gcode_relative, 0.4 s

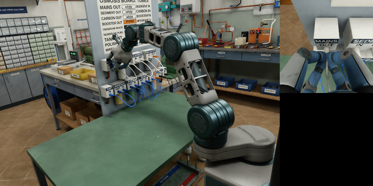R 760 31 304, 73 -2 -69, -51 -69 -51, 5, tips 0 -12 156, 10 0 155, 0 13 159, -11 0 159. Base. Camera -109 712 538, 67 -66 -34, -72 -69 -8

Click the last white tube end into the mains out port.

G91 G1 X-17.2 Y0.2 Z3.3 A0.0 B0.0 C0.0 S34.4
M100 (thumb) 0.0 -20.3 3.0
M100 (index) 24.0 0.0 4.5
M100 (middle) 0.0 30.6 5.0
M100 (ring) -31.3 0.0 5.8
